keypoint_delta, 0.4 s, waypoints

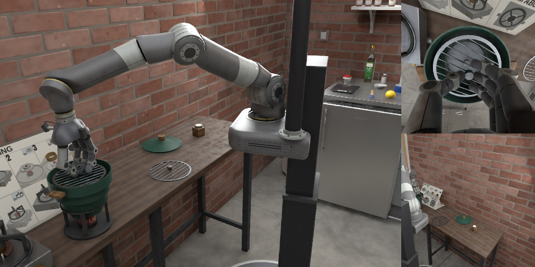R -413 535 1047, 3 100 7, 41 -8 91, 16, tips 0 -19 175, 30 14 176, 0 21 178, -30 14 176. Camera 762, -1 37 93, 100 2 0

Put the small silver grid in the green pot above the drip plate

R501545500507498513494501486t500505498i500500500m500490496r500500500
